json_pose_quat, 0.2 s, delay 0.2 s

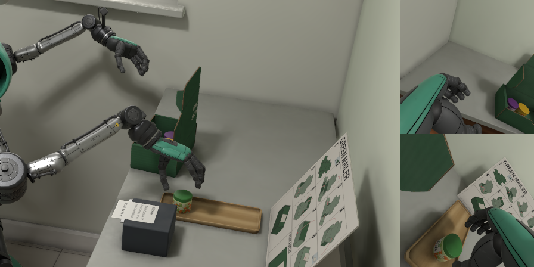R 536 -459 84, 15 -25 -96, 92 -32 23, 66, tips 15 6 125, 21 87 125, 4 87 126, -13 88 122, -27 90 109. L 589 137 155, -3 -83 -56, -100 3 1, 56, tips 15 -12 124, 21 -82 125, 4 -83 125, -13 -83 122, -28 -84 109. Base. Camera -79 -1797 975, 39 80 -45, 92 -38 11
{"right": {"position": [0.536, -0.459, 0.084], "rotation": [0.149, 0.813, 0.562, -0.010], "gripper": 0.066, "thumb": [0.015, 0.006, 0.125], "index": [0.021, 0.087, 0.125], "middle": [0.004, 0.087, 0.126], "ring": [-0.013, 0.088, 0.122], "little": [-0.027, 0.090, 0.109]}, "left": {"position": [0.589, 0.137, 0.155], "rotation": [0.339, 0.619, -0.631, 0.322], "gripper": 0.056, "thumb": [0.015, -0.012, 0.124], "index": [0.021, -0.082, 0.125], "middle": [0.004, -0.083, 0.125], "ring": [-0.013, -0.083, 0.122], "little": [-0.028, -0.084, 0.109]}, "base": [0.000, 0.000, 0.000]}

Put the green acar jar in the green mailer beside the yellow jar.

{"right": {"position": [0.540, -0.459, 0.067], "rotation": [0.152, 0.814, 0.561, -0.009], "gripper": 0.064, "thumb": [0.015, 0.008, 0.125], "ring": [-0.013, 0.086, 0.122], "little": [-0.027, 0.088, 0.109]}, "left": {"thumb": [0.015, -0.011, 0.124], "index": [0.021, -0.083, 0.126], "middle": [0.004, -0.082, 0.125], "little": [-0.028, -0.085, 0.109]}}
